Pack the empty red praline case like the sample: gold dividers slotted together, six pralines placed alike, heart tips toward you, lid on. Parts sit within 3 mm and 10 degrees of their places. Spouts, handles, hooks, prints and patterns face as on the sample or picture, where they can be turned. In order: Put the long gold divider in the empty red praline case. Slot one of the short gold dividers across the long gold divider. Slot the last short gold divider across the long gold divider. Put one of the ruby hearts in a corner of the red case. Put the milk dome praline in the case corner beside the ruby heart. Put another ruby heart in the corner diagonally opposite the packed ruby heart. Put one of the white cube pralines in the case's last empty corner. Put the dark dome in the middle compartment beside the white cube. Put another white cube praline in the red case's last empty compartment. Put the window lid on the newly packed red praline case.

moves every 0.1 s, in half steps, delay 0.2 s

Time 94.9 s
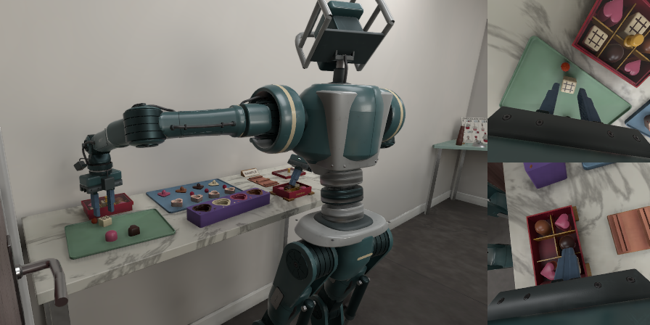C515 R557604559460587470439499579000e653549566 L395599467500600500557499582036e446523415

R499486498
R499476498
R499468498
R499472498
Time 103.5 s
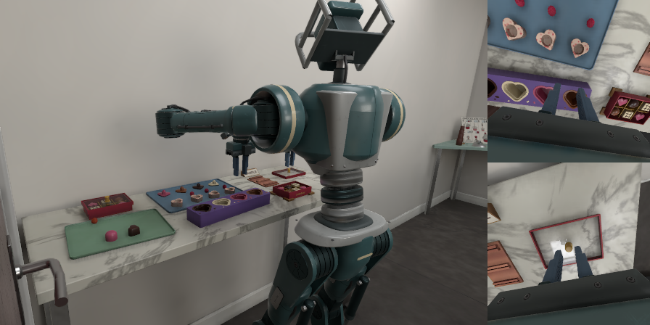C515 R565599623500600500579500561024e625540578 L501583529500600500578500562031e447528476

R500508500
R502518499
R502526499
R500528500
R497522500
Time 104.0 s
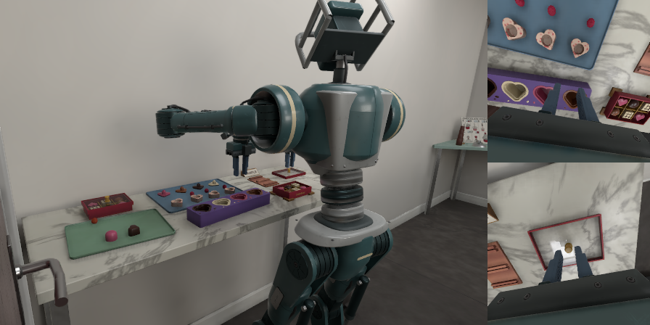C515 R565601623500600500579500561024e625541578 L501583529500600500578500562031e447528476

R499516498
R500508500
hold
hold
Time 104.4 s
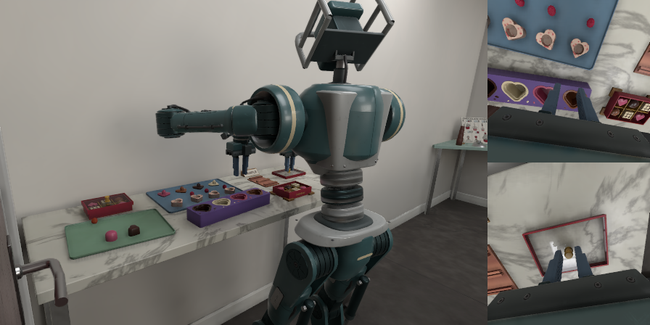C515 R565606622500600500579500561024e624543577 L501583529500600500578500562031e447528476

R500500500500500500494
hold
R500500500500500500494
R500500500500500500494
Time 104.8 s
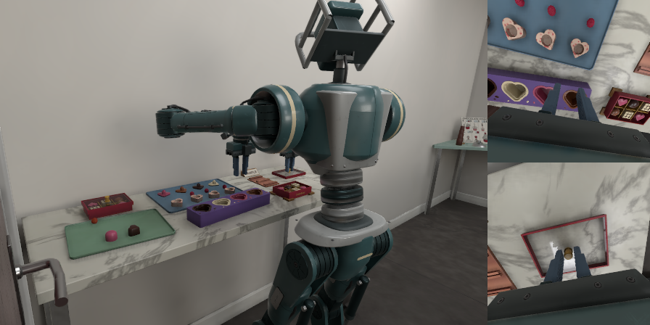C515 R565606623500600500579500561018e624543577 L501583529500600500578500562031e447528476

R500500500500500500494
hold
R500496500500500500495
R500480500
R499462496
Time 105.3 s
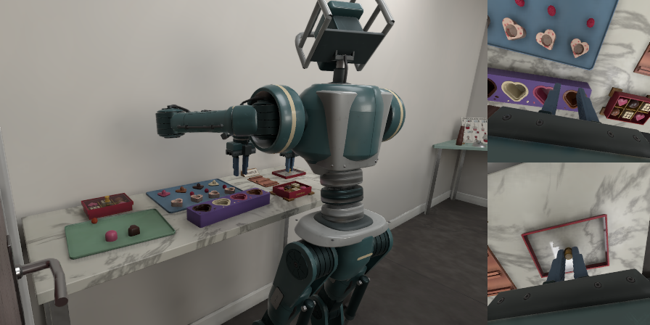C515 R565606623500600500579500561015e624543577 L501583529500600500578500562031e447528476

R498450480
R497446458
R493458429
R492476405
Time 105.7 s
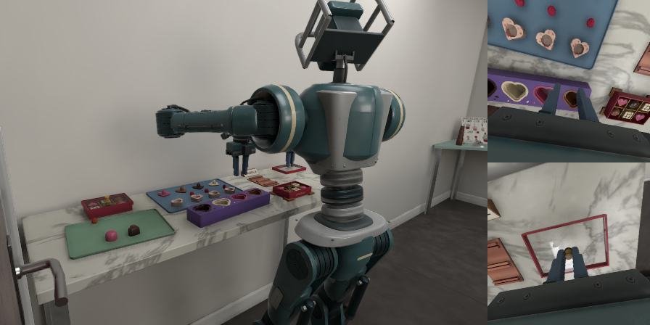C515 R565598620500600500579500561015e626540578 L501583529500600500578500562031e447528476

R491488394
R491492394
R489496395
R489500395
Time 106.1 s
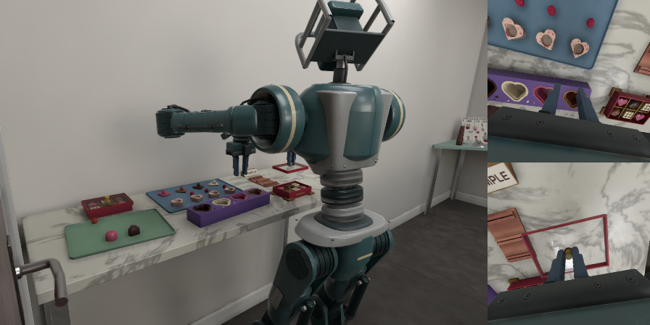C515 R563593600500600501579500561015e634539577 L501583529500600500578500562031e447529476

R489504395
R489504395499498498500
R489506395
R490508399
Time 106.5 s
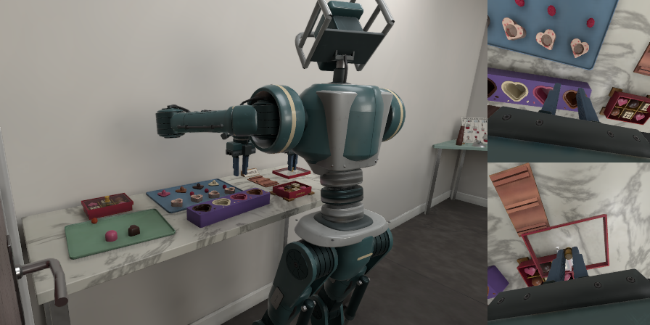C515 R560593577500600501579500561015e635542575 L501583529500600500578500562031e447528476

R491510415
R493510431498500501500
R496506453
R498504472
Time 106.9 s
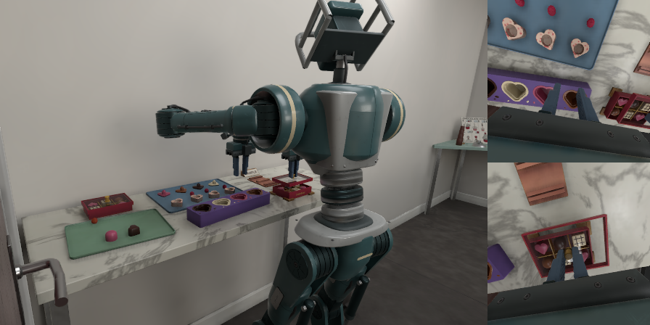C515 R558594557500600500579500562015e631546575 L501583529500600500578500562031e447528476

R498502487
hold
hold
hold
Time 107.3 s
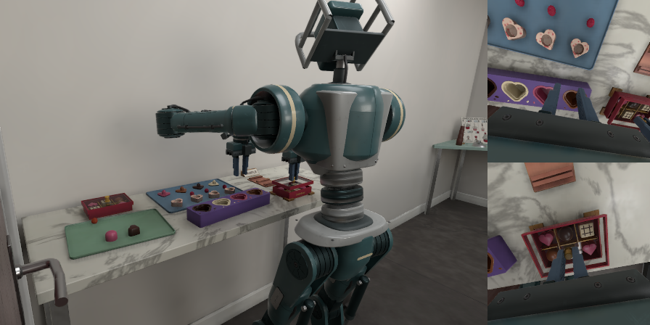C515 R557595552500600500579500561015e628548575 L501583529500600500578500562031e447528476

R500506500
R500514500
R500516500
R500514500
R500512500
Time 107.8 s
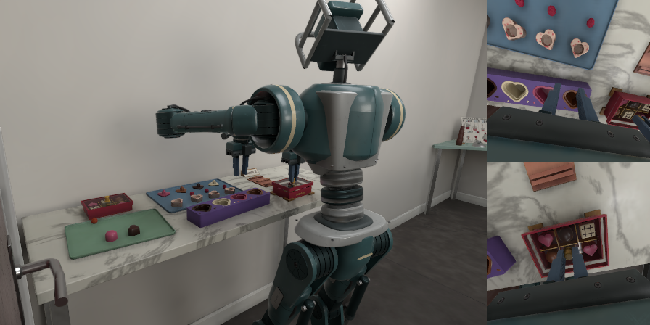C515 R557597552500600500579500562015e628549575 L501583529500600500578500562031e447528476

R500514500
R500516500
R500516500
hold
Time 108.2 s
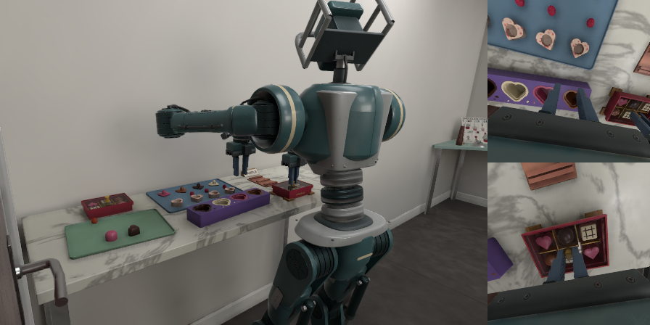C515 R557600552500600500579500562015e629550574 L501583529500600500578500562031e447528476

R500506500
L500502500
R500506500500500500504
hold
R500504500
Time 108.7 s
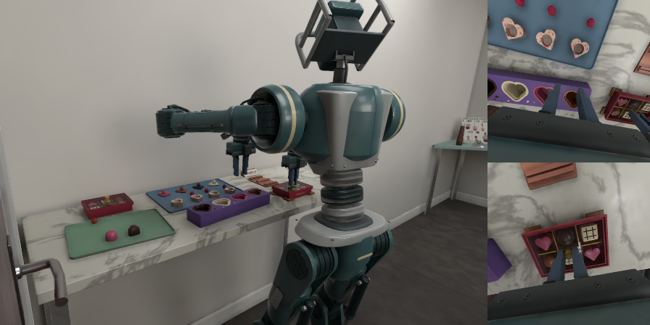C515 R557601552500600500579500562014e629551574 L501583529500600500578500562031e447529476

R500502500500500500510
R500500500
hold
hold
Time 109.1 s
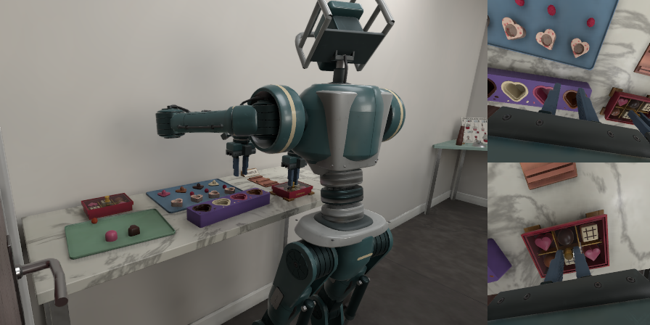C515 R557601552500600500579500562024e629551574 L501583529500600500578500562031e447529476

R500496500
R500480500
R501462502
R506444505
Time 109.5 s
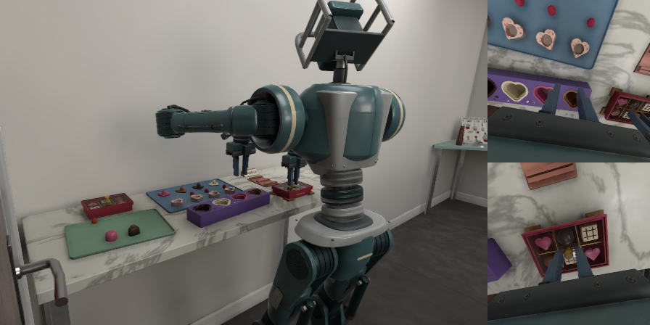C515 R557600552500600500579500562024e629550574 L501583529500600500578500562031e447529476

R516432508
R530430518
R544436528
R547450528
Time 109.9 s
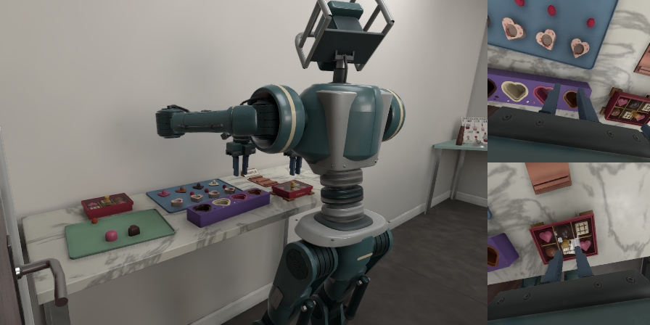C515 R559587553499600500579500562024e629546576 L501583529500600500578500562031e447529476

R541464523
R528476515
R517486510
R506494505
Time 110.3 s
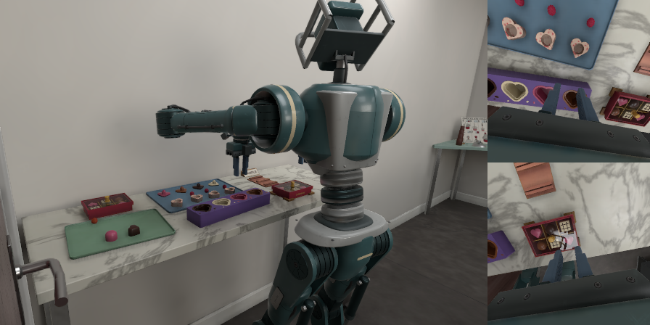C515 R568577558499600500579501561024e639539575 L501583529500600500578500562031e447529476

R501498502
R500500500
hold
hold
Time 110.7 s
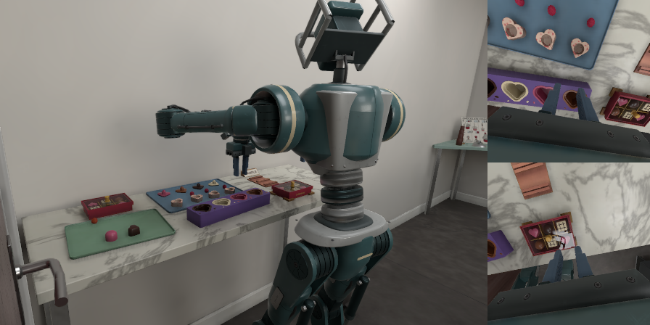C515 R570576559499600500579500562024e642537575 L501583529500600500578500562031e447529476

hold
hold
hold
hold
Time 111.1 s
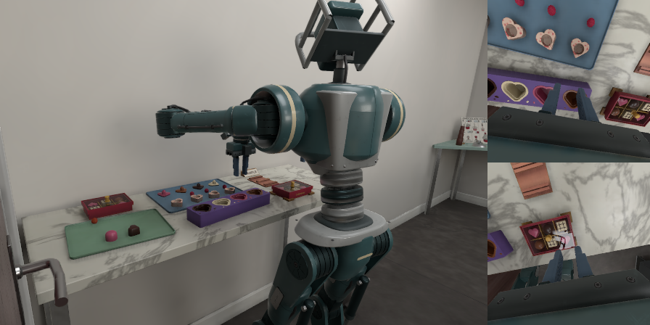C515 R570576559499600500579500562024e642537575 L501583529500600500578500562031e447529476

hold
hold
hold
hold
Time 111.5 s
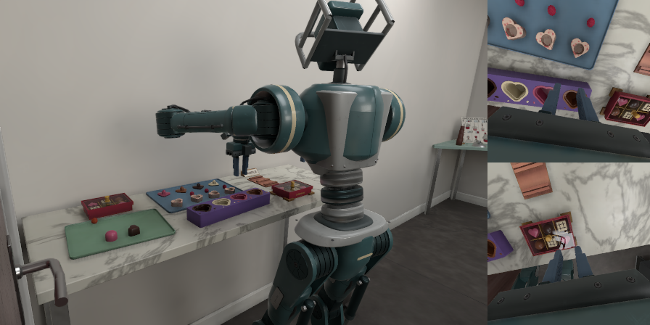C515 R570576559499600500579500562024e642537575 L501583529500600500578500562031e447529476

done
